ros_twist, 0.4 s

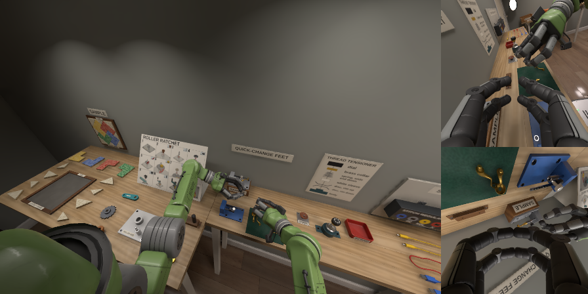R 546 -19 111, 76 50 -42, -31 85 43, 0, tips 18 -7 130, 18 6 129, -18 6 130, -18 -6 130. L 565 82 124, 10 -91 -40, -96 3 -29, 10, tips 18 13 147, 18 -13 147, -18 -13 146, -18 13 147. Base. Camera 116 29 708, 77 26 -59, 32 -95 0

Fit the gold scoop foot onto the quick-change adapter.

right_twist: {linear: {x: 0.000, y: -0.001, z: 0.000}, angular: {x: 0.00, y: 0.00, z: 0.00}}
right_gripper: {position: 0.000}
right_thumb: {thumb_x: 0.000, thumb_y: 0.000, thumb_z: 0.000}
right_index: {index_x: 0.000, index_y: 0.002, index_z: 0.003}
right_middle: {middle_x: 0.000, middle_y: 0.004, middle_z: 0.003}
right_ring: {ring_x: 0.000, ring_y: -0.004, ring_z: 0.003}
left_twist: {linear: {x: 0.012, y: -0.088, z: -0.035}, angular: {x: -0.03, y: 0.03, z: 0.03}}
left_gripper: {position: 0.010}
left_thumb: {thumb_x: 0.000, thumb_y: 0.000, thumb_z: 0.000}
left_index: {index_x: 0.000, index_y: 0.000, index_z: 0.000}
left_middle: {middle_x: 0.000, middle_y: 0.000, middle_z: 0.000}
left_ring: {ring_x: 0.000, ring_y: 0.000, ring_z: 0.000}
cmd_vel: {linear: {x: 0.000, y: 0.000}, angular: {z: 0.000}}
